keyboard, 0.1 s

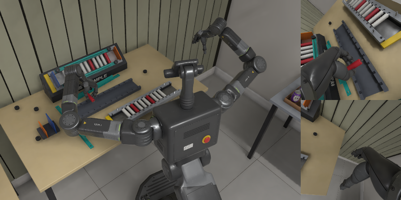R 330 993 1440, 0 100 0, -46 0 89, 96, tips 15 -12 123, 21 106 124, 4 106 125, -13 107 122, -28 104 102. L -310 1170 1168, -16 98 -13, -75 -21 -62, 14, tips 15 -33 124, 23 -62 125, 6 -62 125, -10 -40 59, -21 -40 53. Base. Camera 1260, 2 71 70, 100 -3 0

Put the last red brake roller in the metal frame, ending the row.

L> d21 w5 j1 x14
